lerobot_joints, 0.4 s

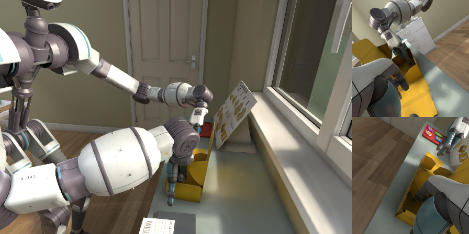R joints 79 37 -56 92 78 -84 -47, 713 -132 836, 0 -25 -97, -3 97 -25, 83, tips 22 -14 152, 22 125 154, 8 55 93. L joints 63 41 -33 91 94 -77 -60, 712 184 849, 2 -21 -98, -8 97 -21, 37, tips 23 -19 142, 23 -98 143, 8 -55 93. Torso joints 450. Base. Camera 858 -682 1346, -24 89 -39, 96 27 1
{"right_j1.pos": 79.2, "right_j2.pos": 36.5, "right_j3.pos": -56.4, "right_j4.pos": 91.9, "right_j5.pos": 77.9, "right_j6.pos": -84.0, "right_j7.pos": -46.9, "right_grip.pos": 70, "right_thumb_x.pos": 21.6, "right_thumb_y.pos": -13.8, "right_thumb_z.pos": 151.8, "right_index_x.pos": 21.9, "right_index_y.pos": 125.2, "right_index_z.pos": 154.2, "right_middle_x.pos": 8.2, "right_middle_y.pos": 54.5, "right_middle_z.pos": 93.2, "left_j1.pos": 62.5, "left_j2.pos": 40.7, "left_j3.pos": -33.1, "left_j4.pos": 90.8, "left_j5.pos": 93.7, "left_j6.pos": -76.7, "left_j7.pos": -60.1, "left_grip.pos": 31, "left_thumb_x.pos": 22.7, "left_thumb_y.pos": -18.7, "left_thumb_z.pos": 141.8, "left_index_x.pos": 22.6, "left_index_y.pos": -97.6, "left_index_z.pos": 143.4, "left_middle_x.pos": 8.4, "left_middle_y.pos": -54.7, "left_middle_z.pos": 93.4, "t1.pos": 449.5, "forward.pos": 0.0, "left.pos": 0.0, "turn_left.pos": 0.0}

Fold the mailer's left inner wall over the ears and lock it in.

{"right_j1.pos": 78.5, "right_j2.pos": 36.0, "right_j3.pos": -57.1, "right_j4.pos": 90.7, "right_j5.pos": 76.7, "right_j6.pos": -83.2, "right_j7.pos": -47.5, "right_grip.pos": 71, "right_thumb_x.pos": 21.3, "right_thumb_y.pos": -13.2, "right_thumb_z.pos": 151.8, "right_index_x.pos": 22.0, "right_index_y.pos": 132.3, "right_index_z.pos": 151.4, "right_middle_x.pos": 8.2, "right_middle_y.pos": 54.4, "right_middle_z.pos": 93.2, "left_j1.pos": 62.7, "left_j2.pos": 40.5, "left_j3.pos": -33.1, "left_j4.pos": 90.3, "left_j5.pos": 93.7, "left_j6.pos": -76.8, "left_j7.pos": -60.2, "left_grip.pos": 31, "left_thumb_x.pos": 22.4, "left_thumb_y.pos": -18.6, "left_thumb_z.pos": 141.9, "left_index_x.pos": 22.4, "left_index_y.pos": -97.7, "left_index_z.pos": 143.3, "left_middle_x.pos": 8.3, "left_middle_y.pos": -54.5, "left_middle_z.pos": 94.0, "t1.pos": 448.6, "forward.pos": -0.1, "left.pos": 0.1, "turn_left.pos": 0.0}
